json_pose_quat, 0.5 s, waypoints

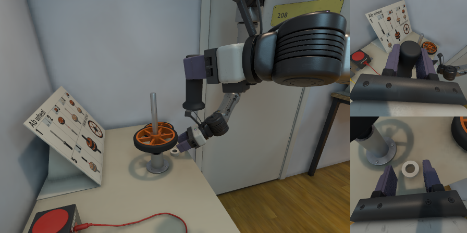R 453 -216 51, 70 -51 -50, -58 -81 0, 51. L 620 42 417, 16 -97 -19, -99 -16 0, 33. Base. Camera 879 304 475, -56 -72 -40, -79 61 -1
{"right": {"position": [0.453, -0.216, 0.051], "rotation": [0.154, 0.824, -0.264, 0.476], "gripper": 0.051}, "left": {"position": [0.620, 0.042, 0.417], "rotation": [0.412, 0.587, -0.500, 0.485], "gripper": 0.033}, "base": [0.000, 0.000, 0.000]}

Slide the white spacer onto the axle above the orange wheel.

{"right": {"position": [0.474, -0.232, 0.025], "rotation": [0.154, 0.825, -0.264, 0.475], "gripper": 0.058}, "left": {"gripper": 0.000}}
